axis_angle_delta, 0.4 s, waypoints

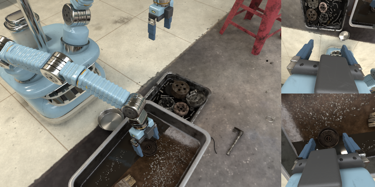R 764 -44 248, 31 0 -95, 0 -100 0, 94. L 564 269 551, 0 0 -100, 0 -100 0, 94. Camera 1022 -370 1090, -42 47 -77, 76 66 -1

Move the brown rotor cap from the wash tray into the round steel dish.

right position: 0.2 0.0 -1.3; rotation: -0.04 -0.96 0.29 0.1
left position: 0.0 0.0 0.0; rotation: 0.68 -0.73 0.03 0.1
